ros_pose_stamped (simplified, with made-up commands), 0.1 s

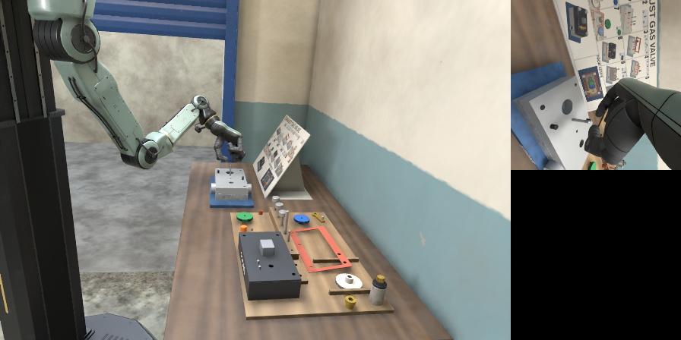R 376 473 923, 28 -55 -79, 85 52 -6, 9, tips 22 36 129, 23 77 131, 8 52 89, -13 48 79. Base. Camera 748 -782 1343, -20 92 -32, 97 23 7
pose: {position: {x: 0.3758, y: 0.4726, z: 0.9227}, orientation: {x: 0.453, y: 0.829, z: -0.184, w: 0.270}}
gripper: {position: 0.0094}
thumb: {thumb_x: 0.0225, thumb_y: 0.0360, thumb_z: 0.1291}
index: {index_x: 0.0233, index_y: 0.0770, index_z: 0.1310}
middle: {middle_x: 0.0083, middle_y: 0.0520, middle_z: 0.0892}
ring: {ring_x: -0.0135, ring_y: 0.0481, ring_z: 0.0795}
base: {forward: 0.0000, left: 0.0000, turn_left: 0.000}

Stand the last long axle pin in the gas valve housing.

pose: {position: {x: 0.3757, y: 0.4729, z: 0.9226}, orientation: {x: 0.453, y: 0.829, z: -0.184, w: 0.271}}
gripper: {position: 0.0108}
thumb: {thumb_x: 0.0225, thumb_y: 0.0344, thumb_z: 0.1311}
index: {index_x: 0.0226, index_y: 0.0795, index_z: 0.1339}
middle: {middle_x: 0.0082, middle_y: 0.0521, middle_z: 0.0888}
ring: {ring_x: -0.0135, ring_y: 0.0481, ring_z: 0.0796}
